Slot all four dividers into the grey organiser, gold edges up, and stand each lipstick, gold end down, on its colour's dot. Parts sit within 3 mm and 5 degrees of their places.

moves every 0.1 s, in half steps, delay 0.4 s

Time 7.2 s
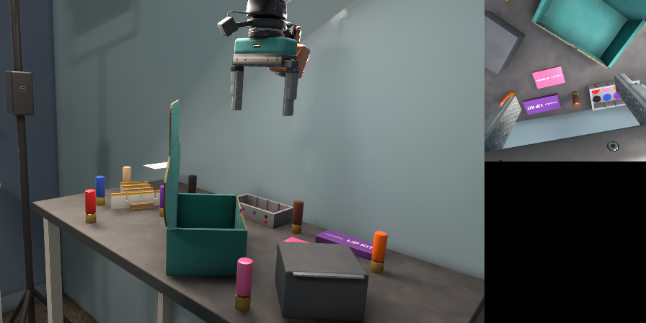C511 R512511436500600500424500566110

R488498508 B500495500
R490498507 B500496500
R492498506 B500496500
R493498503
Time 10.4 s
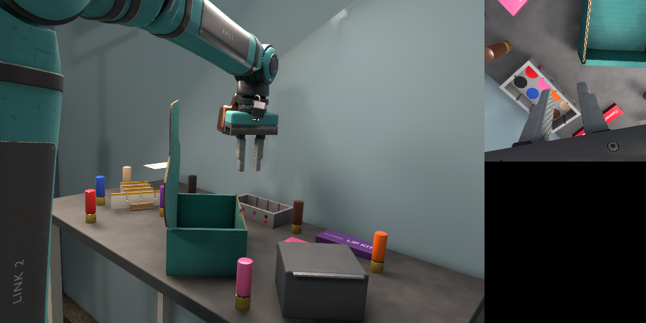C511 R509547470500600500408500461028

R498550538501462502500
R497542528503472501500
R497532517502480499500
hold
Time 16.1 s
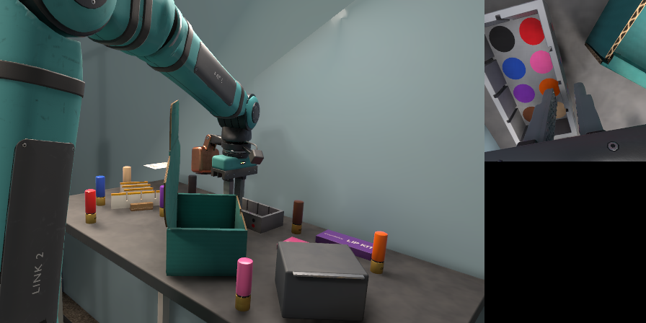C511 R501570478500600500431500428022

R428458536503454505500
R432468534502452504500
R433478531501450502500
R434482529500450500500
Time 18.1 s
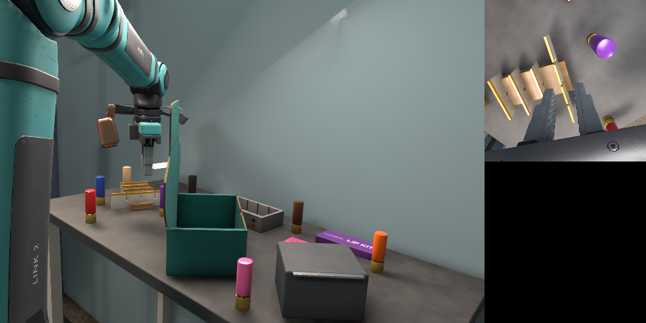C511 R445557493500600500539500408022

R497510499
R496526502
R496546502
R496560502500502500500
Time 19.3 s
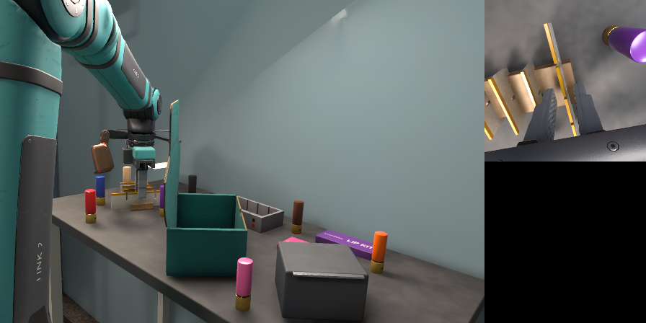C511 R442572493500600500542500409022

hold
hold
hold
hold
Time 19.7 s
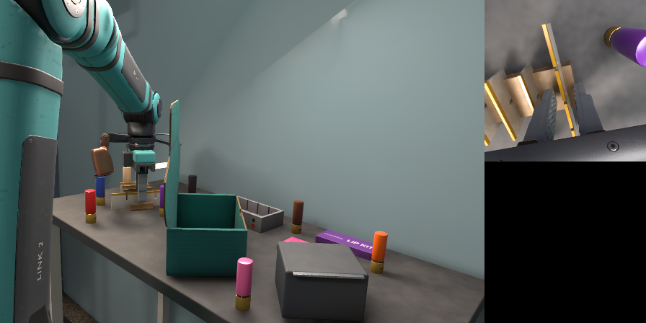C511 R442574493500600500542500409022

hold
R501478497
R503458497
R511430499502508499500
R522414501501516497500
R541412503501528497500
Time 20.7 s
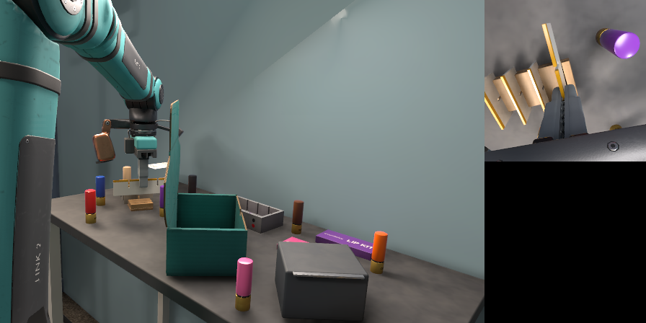C511 R444563494500600500538500407002

R616462493501550497500
R623476485499550498500
R624492478499550498500
R618510469499550498500
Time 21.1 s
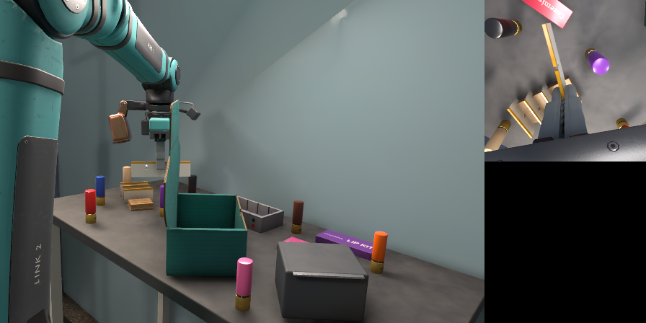C511 R456553495503600500514500401002

R610522466501550497500
R602530464501550497500
R600534463500550500500
R599536461501550502500
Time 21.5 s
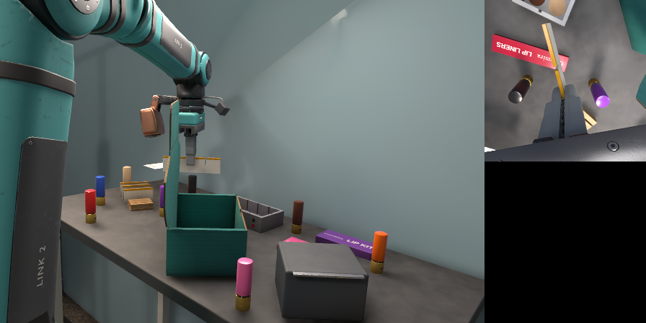C511 R476550493503600499485500401002

R598538463502550504500
R589538469503546503500
R577542475503540503500
R555536481503530503500
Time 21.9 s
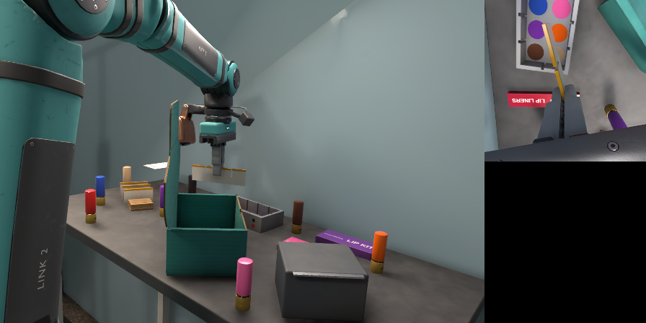C511 R493555488503600498458500409002

R538528487503520501500
R520514491
R509506496500506500500
hold
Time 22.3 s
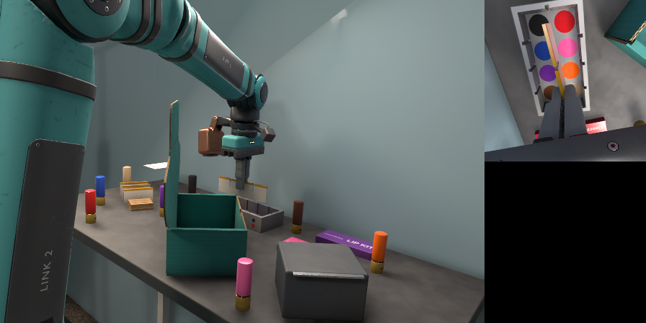C511 R507562483500600499436500423002

hold
hold
hold
R499498498
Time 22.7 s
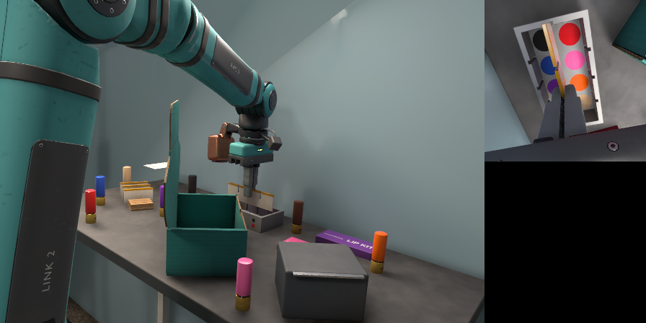C511 R511565482500600500431500427002

R500500496
R500504496
R500508496
R501510497
R499512498
R499512498
R499512498
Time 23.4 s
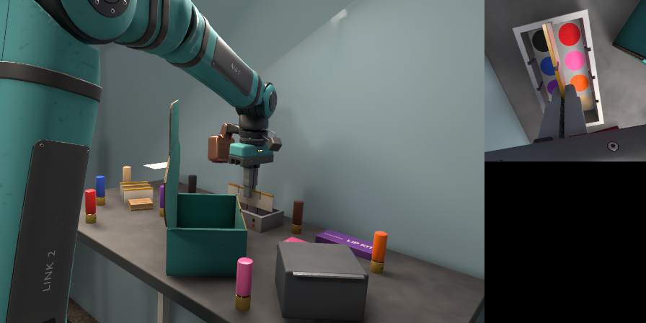C511 R511565482500600500431500428002

R499512498
R501514497
R499514498
R499514498
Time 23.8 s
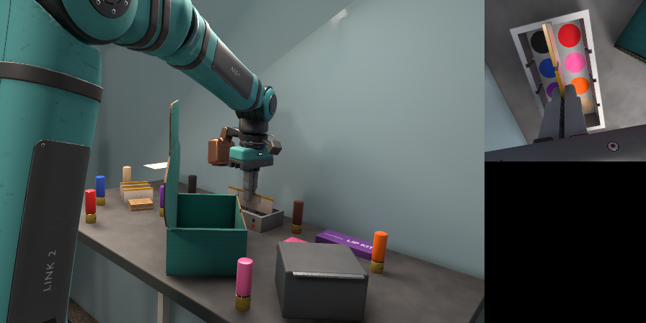C511 R511567482500600500431500428002

R499514498
R501514497
R501514497
R499514498
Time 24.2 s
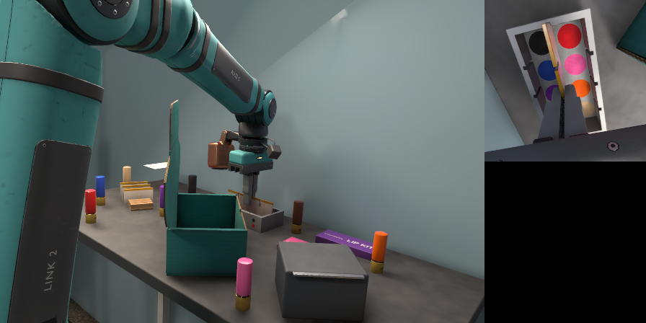C511 R511570482500600500431500428002

R499512498
R499512498
R501514497
R499518498
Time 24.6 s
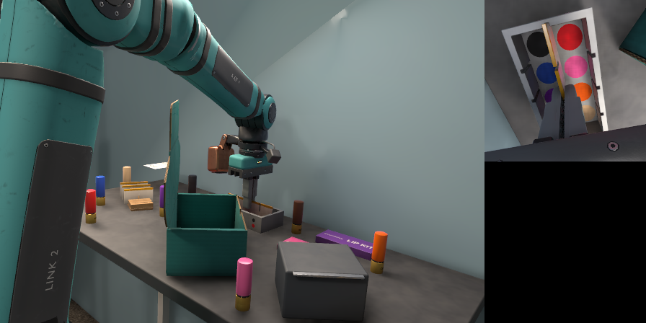C511 R511572482500600500431500428002

R499520498
hold
hold
R499510498500500500516
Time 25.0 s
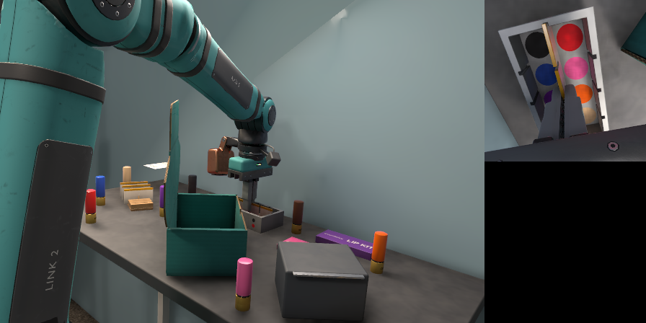C511 R510573482500600500431500428002

R499498498
R501482497
R499456498500498500500
R491440500500494500500
R480440505501490502500
R458446515501480502500
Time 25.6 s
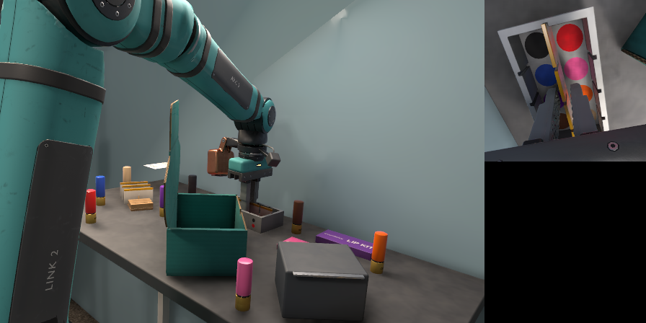C511 R511575482500600500431500428018

R440456523503468503504
R426468530503460503500
R420478533503454503500
R420484537502452504500
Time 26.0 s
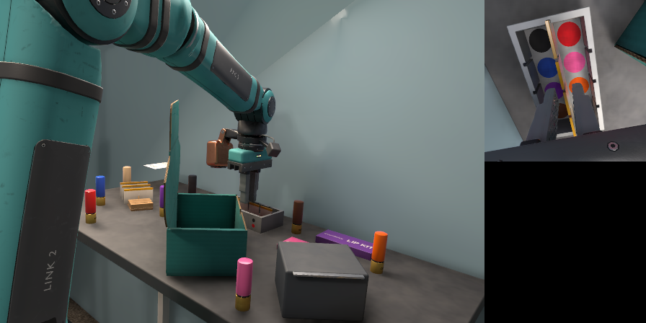C511 R509567483500600500433500426018

R423490538503452505500
R426492541503452505500
R431494541503452505500
R428494540502452504500
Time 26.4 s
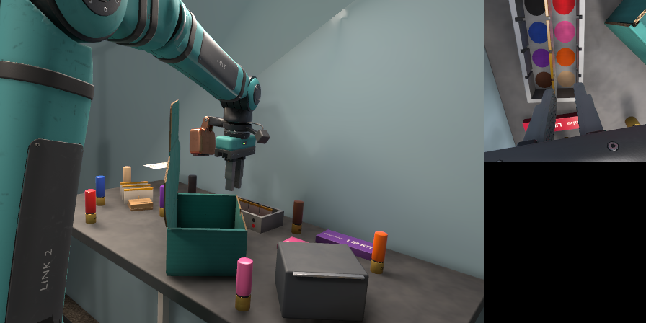C511 R499561487498600501449500414022

R424496540500452504500
R410496533500452504500
R395498527500452504500
R380496518502454504500
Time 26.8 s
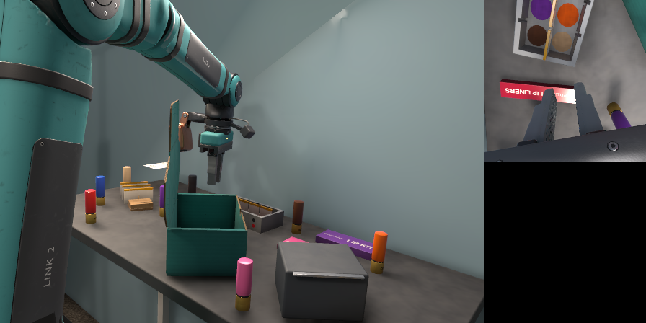C511 R486560494495600501474500403022

R370496510501454502500
R364498501500454500500
R364502492502456499500
R376508489502462499500
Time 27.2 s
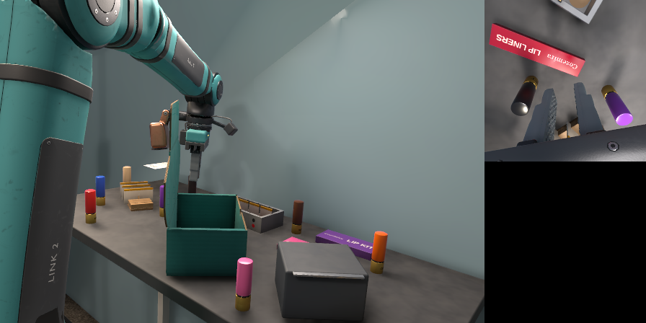C511 R473560500493600500501500400022

R394514490502468499500
R421516492500478500500
R447514496500484500500
R471508496
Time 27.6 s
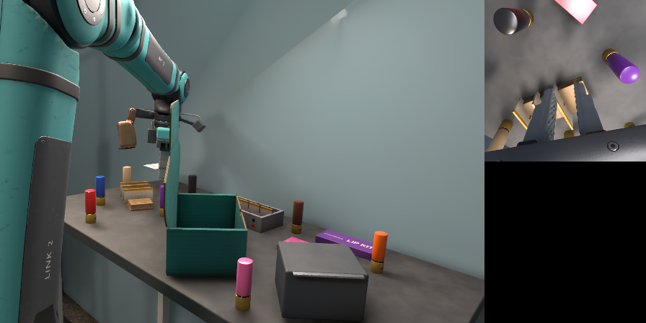C511 R451560501494600498527500404022

hold
hold
hold
hold
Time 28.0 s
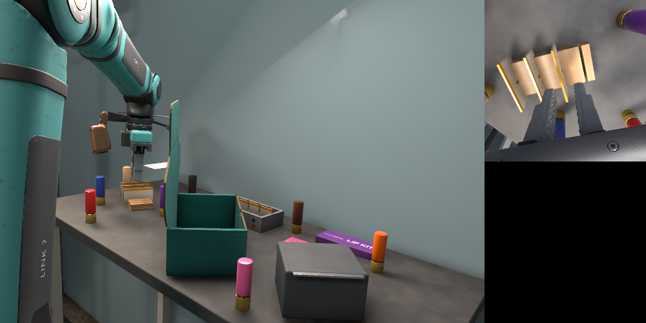C511 R436563499495600498541500409022

R499512498
R499528498
R499542498
R499548498
R499540498
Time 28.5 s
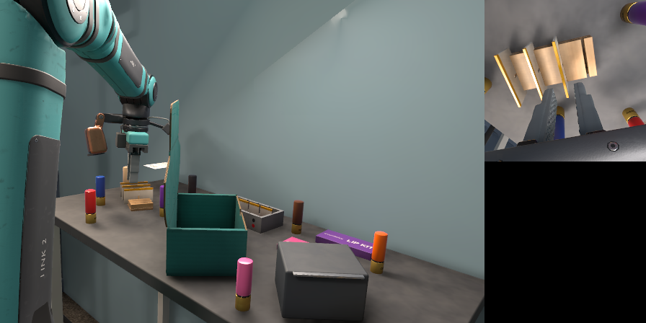C511 R435564499495600498543500410022

R501530497
hold
R501504497
hold
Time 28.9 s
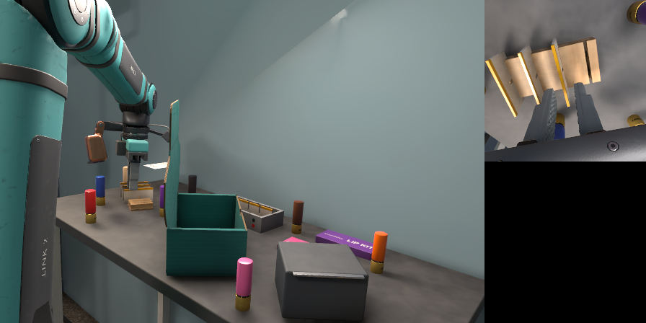C511 R434570499495600498543500410022

R499498498500500500478
hold
hold
hold
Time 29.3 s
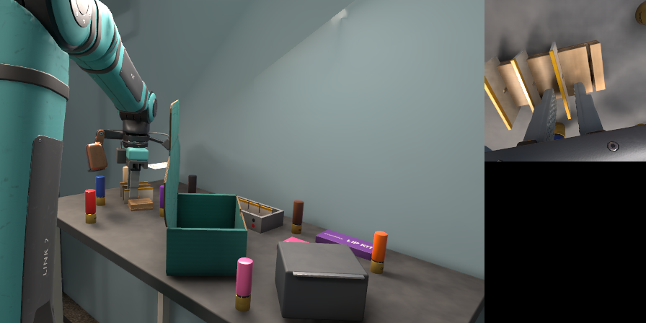C511 R435574499495600498543500410022

hold
hold
R501480497
R503462497
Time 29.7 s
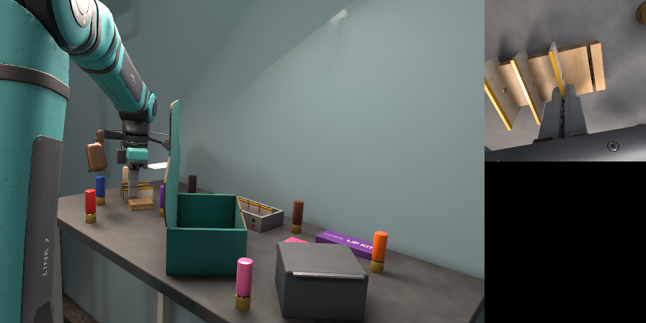C511 R434574499495600497543500410002

R511440495
R524428495501498502500
R553426491499496503500
R583428488498494505500
R607436483497494508500
R621440481495494509500
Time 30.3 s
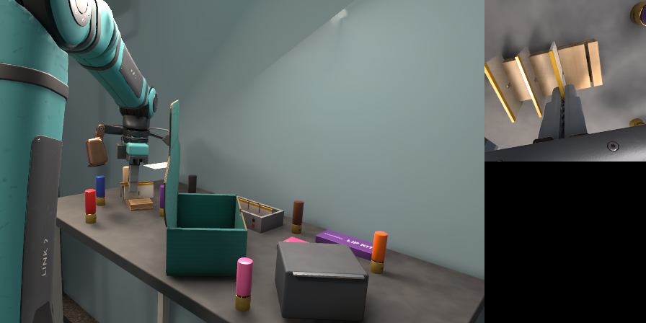C511 R435569499495600498543500410002

R627444479495496509500
R628446476494498507500
R628450471496498506500
R629456464496496506500
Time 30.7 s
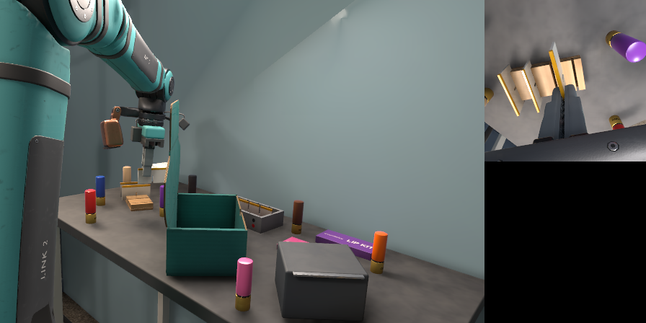C511 R446558498492600497545501411002

R629472455497490503500
R628488447498486501500
R626508439499480498500
R622526435502476495500
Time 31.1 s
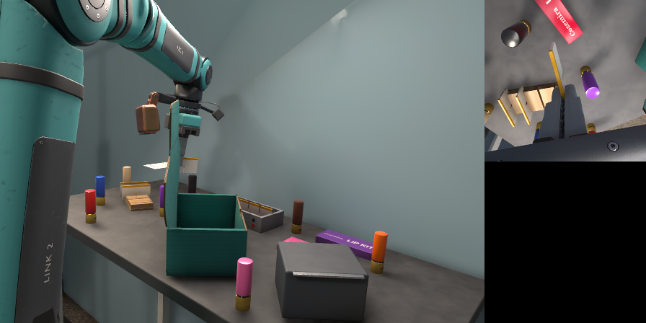C511 R467550495487599494547501412002

R616546431505472491500
R606560433508470488500
R593564439509470487500
R580562450509474487500
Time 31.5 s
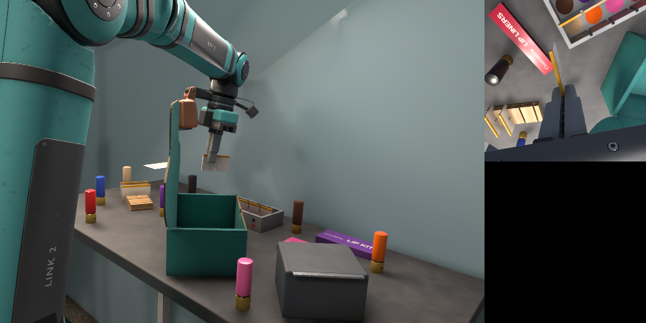C511 R488547488485599492553501415002

R560548463507480490500
R541532474504488494500
R522516485503494497500
hold
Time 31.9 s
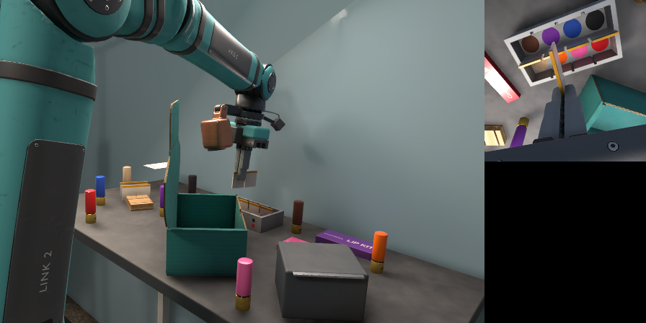C511 R506555478491599494566501425002

hold
hold
hold
R499500498498500501500
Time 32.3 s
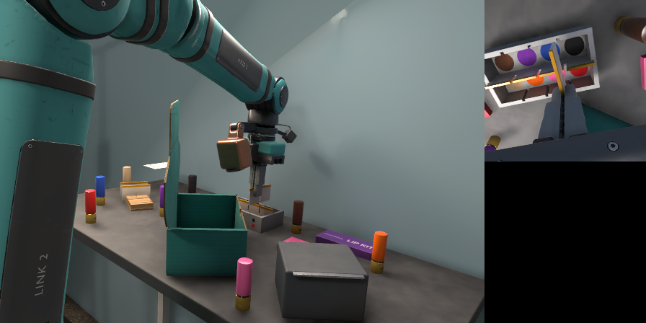C511 R514562473496600496572500431002

R498502496497500503500
R498504496495500504500
R500508496
R499510498
R499512498
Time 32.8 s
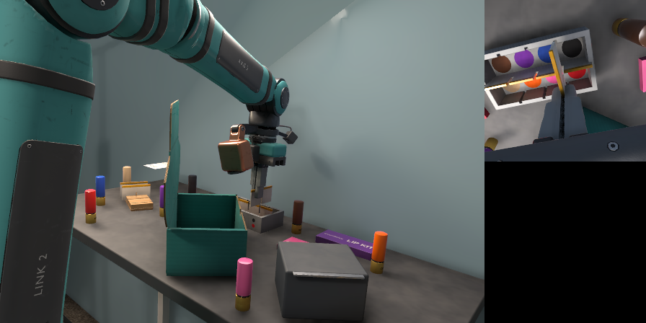C511 R514563473496600496572500431002

R499510498
R499510498
R499512498
R499512498
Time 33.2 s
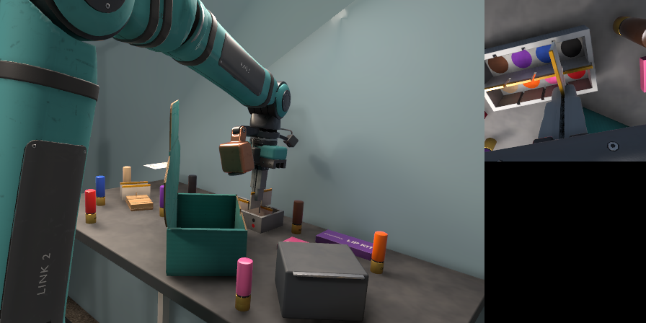C511 R514564473494600494572500431002

R499512498
R499512498
R499512498
R501512497
